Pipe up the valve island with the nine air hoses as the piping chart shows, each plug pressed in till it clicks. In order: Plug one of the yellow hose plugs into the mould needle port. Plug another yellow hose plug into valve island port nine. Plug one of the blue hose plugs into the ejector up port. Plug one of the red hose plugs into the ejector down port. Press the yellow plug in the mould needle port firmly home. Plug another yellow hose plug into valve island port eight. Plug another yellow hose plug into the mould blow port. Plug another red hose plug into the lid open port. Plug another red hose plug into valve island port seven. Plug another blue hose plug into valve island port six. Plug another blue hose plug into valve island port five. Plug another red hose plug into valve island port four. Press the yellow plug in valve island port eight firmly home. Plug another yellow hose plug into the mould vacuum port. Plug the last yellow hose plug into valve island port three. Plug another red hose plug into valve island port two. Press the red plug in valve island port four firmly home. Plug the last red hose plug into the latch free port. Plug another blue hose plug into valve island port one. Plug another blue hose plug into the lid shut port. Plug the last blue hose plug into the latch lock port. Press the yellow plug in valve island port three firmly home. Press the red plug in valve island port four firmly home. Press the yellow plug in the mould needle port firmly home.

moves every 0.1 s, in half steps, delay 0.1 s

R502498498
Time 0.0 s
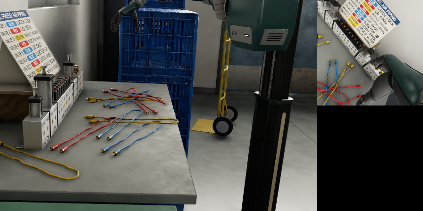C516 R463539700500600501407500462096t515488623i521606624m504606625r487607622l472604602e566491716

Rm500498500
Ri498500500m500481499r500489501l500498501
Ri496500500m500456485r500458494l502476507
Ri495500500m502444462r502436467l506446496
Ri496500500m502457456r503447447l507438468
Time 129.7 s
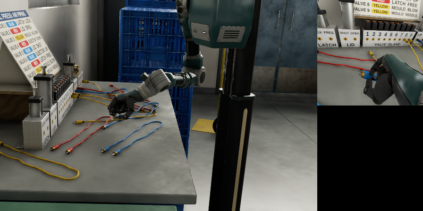C516 R465613584470585457410489542002t518534606i519557608m507545563r490543556l478541551e544583666

hold
R515500479500496498500t500505498i501494497e496502492
R530500459502494496500t501509495i502490494m500500501r500499501e499506478
R547502436504490494500t501512493i502487492e500510464
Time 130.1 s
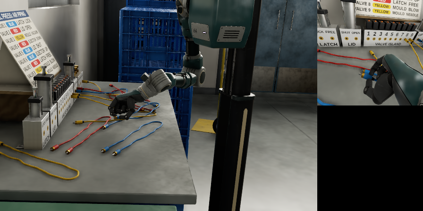C516 R467613582471586457409490541002t518534606i519557608m507545563r490543556l478541551e544583665

R556504425506488494500e484514461
R562504413506484494500t501514493i501486492m500500499r500501499e464514460
R564502411506484492500t501515492i501485491e460514452
R566504409506484492500t502518489i502482488e483512439
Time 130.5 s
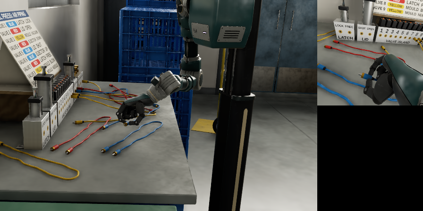C516 R478613567478588458406492532002t518534606i520557608m507545563r490543556l478541551e541585658

R568504409506484492500t502521487i504480486e503510430
R568504407506484492500i504481487l500501499e513506427
R566504409508484492500t502516491i503484490m500501499r499501499e514502425
R566506409508482494500t502514492i503486491e496500426
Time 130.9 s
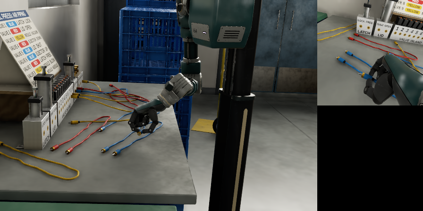C516 R491614549487591460403496522001t518534606i519557609m507545563r490543556l478542551e540587644

R564508413506484494500e463500430
R556514421506486494500e443498437
R545522436504488494500t502517490i504484489m500500501r500499500e442496447
R530534461504492496500t502519488i504482487e451496468
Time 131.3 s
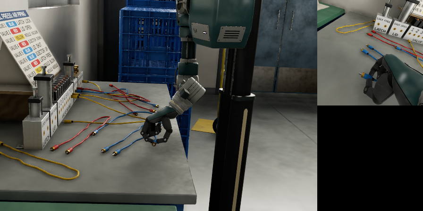C516 R503617532494593464401498512002t518534606i518556608m507546562r489544555l478542550e534587630

R515540485t503522486i505479485e459496488
R504528498t502519488i504482487e474498499
R500512500t502517490i504484489m500500499
Rt501514492i503487491
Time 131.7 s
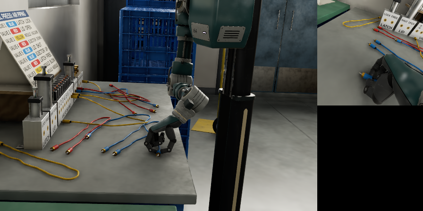C516 R506623529496594465400499509002t518534606i518557609m507546563r490543555l478542550e526586626

hold
hold
Ri503486492m500500501
Rt501510495i502490495
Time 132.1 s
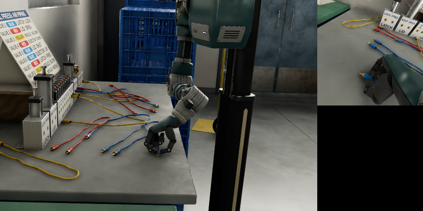C516 R506623529496594465400499509002t518534606i518557608m507546562r490543555l478542550e526586626

Rt500503499i500497499m500499500
Rt500499500i500501500m500500499
Rt500498500
Ri500502499
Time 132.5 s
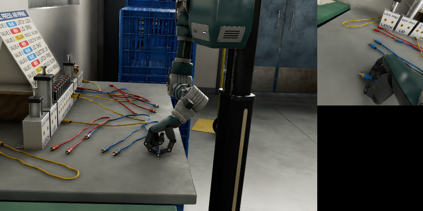C516 R506623529496594465400499509003t518533607i518558609m507545562r490543555l478542550e526586626

Rt500497500i500502499
Rt500494500i499508499m500499503r500499502l500499501
Rt499492500i498510499m500498507r500499504l501498505
Rt499495500i499507500m500498508r500498507l500498503
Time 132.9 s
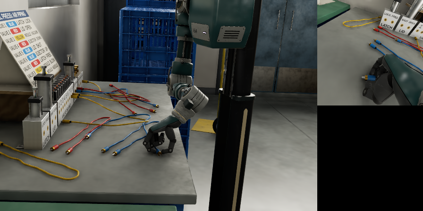C516 R506623529496594465400499509008t518530606i518561608m507545562r490543556l478542551e526586626

Rt500499500m500499507l501498505
R502496500t500502500m500500506r500500502l500500503
R502482500i500499500r500500502l500501503e482498497
R502466502r500500502l500500502e464496496
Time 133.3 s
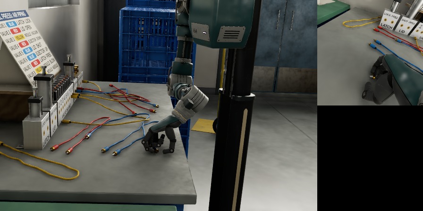C516 R506623529496594465400499509015t518526606i517568608m507543571r490541562l478540556e526586626

R499456512m500500501e458494502
R501458520r500500502e471498511
R505464524500500500500r500500502l501500501
R505472520l501500501
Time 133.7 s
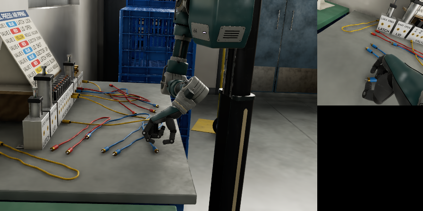C516 R506615532496594465400499509013t517527606i517567608m507543574r490541564l478540558e520586627

R503484514
Rl500499501
hold
R502500498
hold
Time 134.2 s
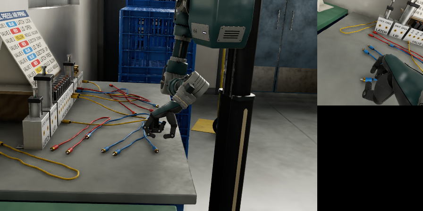C516 R506612534496594465400499509013t517527606i517567608m507543574r490541566l478539560e519586629

hold
R479500517498512500500t500501500i500499500
R452498536496524500500
R423498554496538502500e489500529
R409496566496546502500e487500529
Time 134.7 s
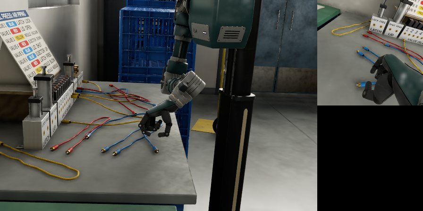C516 R500612538493593464402500519012t517528606i517566608m507543574r490541566l478539560e519586630

R398496573496552502500e487500527
R394496577494554504500e491500526
R392496577496556504500e487498519
R392496577496556504500e485498513
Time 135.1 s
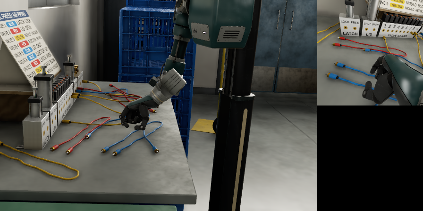C516 R479611553479591466415500552012t518528606i517566608m507543574r490541566l478539560e517586636

R392496577496556504500e482498505
R392496577496556506500e480496501
R392496577498556506500e474494495
R392496575498556506500e471492489
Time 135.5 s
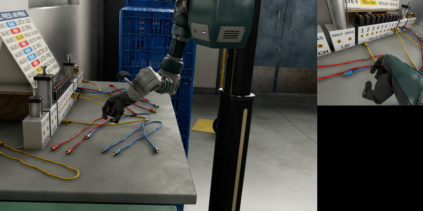C516 R459610567467590472437501578012t518528606i517566608m507543574r490541566l478539560e514586638

R394496575498554508500e465490482
R397494571498554508500e461486478
R405498568500550506500e459484476
R417502556500542504500e459484476
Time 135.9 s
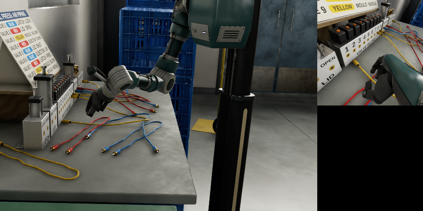C516 R434610585454588488475500597012t517528606i517566608m507543574r490541566l478539560e507584635

R442516541500530504500
R465524524500520504500
R485520511
hold
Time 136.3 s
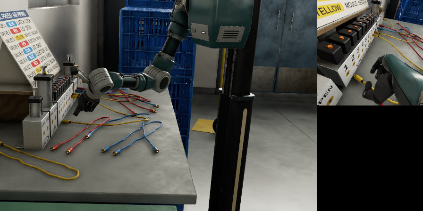C516 R423613593450587497494500600012t517528606i517566608m507543574r490541566l478539560e501581632

hold
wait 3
R504498498
hold
hold
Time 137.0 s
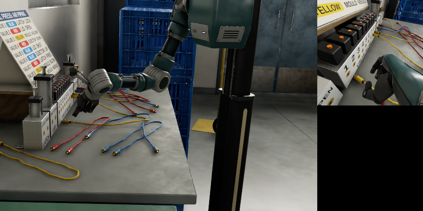C516 R423614593450587497494500600012t517528606i517566608m507543574r490541566l478539560e501581631

hold
R488512497500502500500t500499500
R472526497
R466536494500502500500
R470540497500502500500
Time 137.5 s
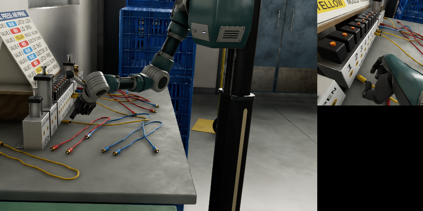C516 R419617593450587498495500600013t517527606i517566608m507543574r490541566l478539560e500581630

R482536497
R494532500
R500518498
R502506500
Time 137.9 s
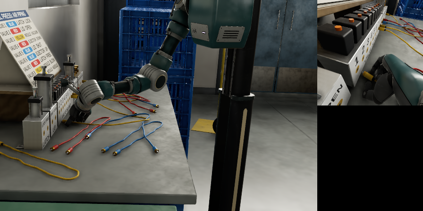C516 R415624593450587498496500600013t518527606i517566608m507543574r490541566l478539560e498579627

hold
hold
Ri500501500
Rt500505500i501495500
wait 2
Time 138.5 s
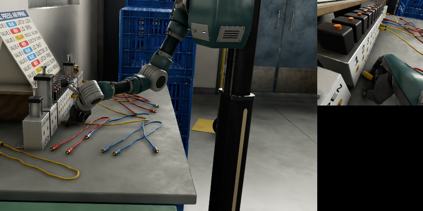C516 R415624593450587498496500600012t518527606i518566607m507543574r490541566l478539560e498579627

Ri500496500
Rt499502500i500496500
Ri500496500
Rt500499500i500500501
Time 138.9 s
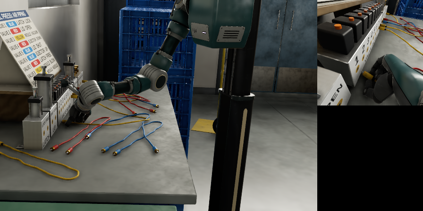C516 R415624592450587498496500600005t518532606i518560607m507543574r490541566l478539560e498579627

Rt500502499i501497499m500500499r500500499l501500499
Rt500506497i501494497m500500497r500500497l501500497
Rt500509495i501491495
R502496498t500510496i501490496m500500497r500500497
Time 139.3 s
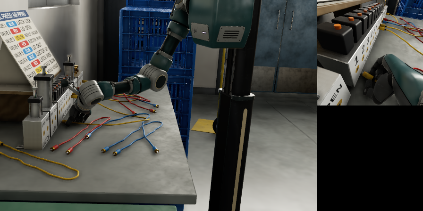C516 R415624593450587498496500600003t518533606i519559607m507543573r490541565l479539559e498579627

R504488498i502491496m500500497r500500497l501501497
R506474498500500502500t501507498i502492497m500500497
R508462500500500506500t501505499i501494498m500500497r500500497
R510456498500500510500t501504499i500495498m500500497r500501497l500500498e499502514
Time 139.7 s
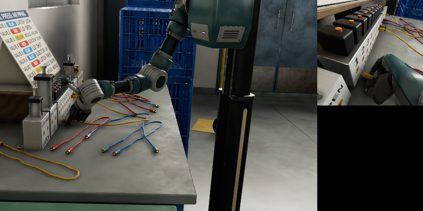C516 R416622592450587498496500600002t517534605i519558608m507543569r490541561l479540555e498579627

R510456498500500510500m500500497l500500498
R508464498500500508500m500500497r500501497l500500498
Rl500501498
hold
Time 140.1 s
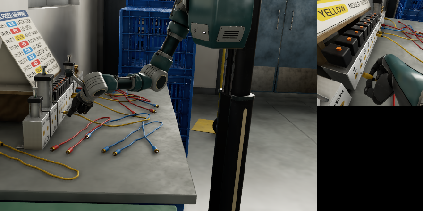C516 R417614592445583497496500600002t517534606i518558608m507543565r490541558l479540553e498580630

Rm500501499r500501499
R502498498
R504494500t500506497i501494496l500501500
R512474509500496502500t501510495i502490494m500501501
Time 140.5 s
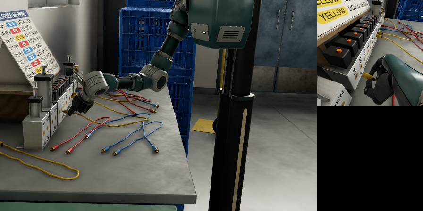C516 R417613592444583497496500600002t517534606i518558608m507544564r490542557l478541551e499580630

R521448517502494502500t502513493i503487492
R533420528502490502500m500501500
R540402534500488504500t502515492i503486491m500500499e503504554
R546392540500486504500t503518491i504483490e510504553
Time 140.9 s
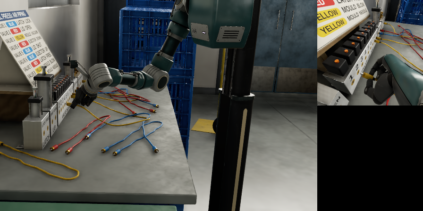C516 R420604595444583496492500600002t517534605i518557608m507545564r490542557l478542551e500581634

R546392544500486504500t503520488i504481487e531512525
R539402562502494502500t504522487i505479485r499501499e552518500
R532418582502504502500t504524484i505477482e557520491
R519440605502516502500t505527482i506475480e546514500
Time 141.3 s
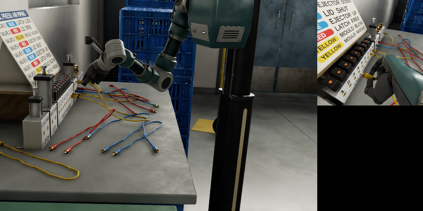C516 R429583604443581490483500599001t517535605i519557608m507545563r490543556l478542551e506583641

R508464621502524502500e533510512
R502476628502530500500e521504519
R502480628502532500500e513502521
R502480626502532500500e505500520
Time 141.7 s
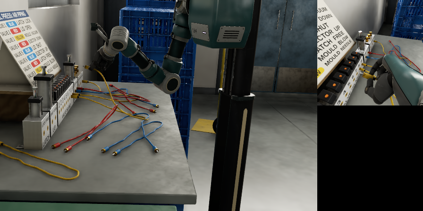C516 R431574627441581498497499600000t517536606i519557608m507545563r489543556l478542551e513585643

R502482626502530500500e499500524
R500482626502530500500
R500482628502530500500
R498492626500530500500
